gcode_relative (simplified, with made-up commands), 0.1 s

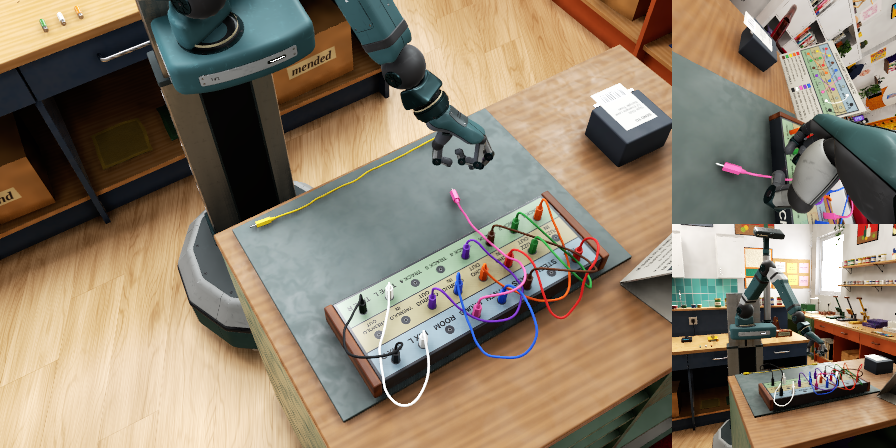R 523 331 120, 22 -15 -96, 58 82 0, 16, tips 17 25 106, 17 69 107, 7 43 74. Base. Camera 1245 -135 1147, -56 16 -81, 38 92 -7

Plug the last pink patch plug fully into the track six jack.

G91 G1 X-0.1 Y0.5 Z-13.6 A0.0 B0.0 C-0.2 S16.3
